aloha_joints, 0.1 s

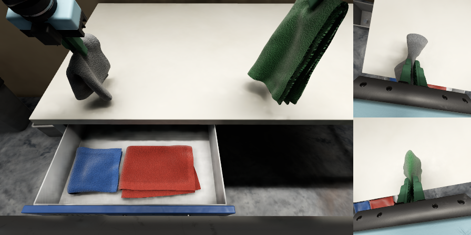R joints 145 48 -84 96 91 -96 47, 580 -276 1063, 37 1 -93, 1 -100 0, 8. L joints 132 48 -83 106 81 -89 57, 578 238 958, 37 0 -93, 0 -100 0, 8. Torso joints 313. Base. Head 0 56. Camera 214 0 1202, 56 0 -83, 0 -100 0
[2.306, 0.839, -1.456, 1.845, 1.414, -1.561, 0.993, 0.07, 2.537, 0.846, -1.469, 1.670, 1.594, -1.676, 0.820, 0.07, 0.313, 0.000, 0.000, 0.000, 0.001, 0.976]

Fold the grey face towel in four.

[2.305, 0.839, -1.456, 1.844, 1.414, -1.560, 0.991, 0.00, 2.537, 0.845, -1.469, 1.669, 1.594, -1.677, 0.820, 0.04, 0.313, -0.006, 0.032, 0.000, 0.003, 0.977]
